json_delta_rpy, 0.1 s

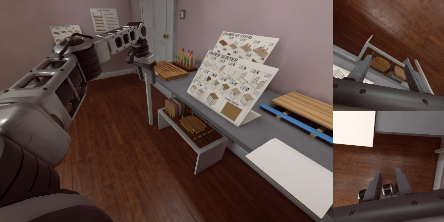R 371 -236 950, 32 1 -95, -5 -100 -2, 30. L 555 534 957, 16 -1 -99, -1 100 -1, 70. Base. Head 39 35. Camera 108 55 1227, 64 51 -58, 63 -78 0

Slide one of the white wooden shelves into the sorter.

{"right": {"position": {"x": 3.5, "y": 8.8, "z": -6.7}, "rotation": {"roll": 1.9, "pitch": -1.7, "yaw": -4.1}}}
